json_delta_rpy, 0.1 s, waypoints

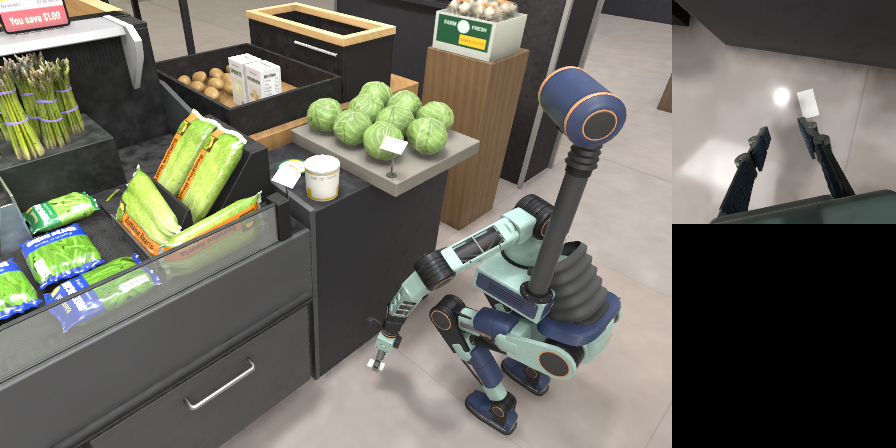R 324 317 112, 14 7 -99, 40 -91 -1, 50. Camera -410 1216 1584, 60 -55 -58, -67 -74 0

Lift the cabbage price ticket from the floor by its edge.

{"arm": {"position": {"x": 33.8, "y": -32.0, "z": -39.5}, "rotation": {"roll": 0.1, "pitch": -0.1, "yaw": -0.1}}}
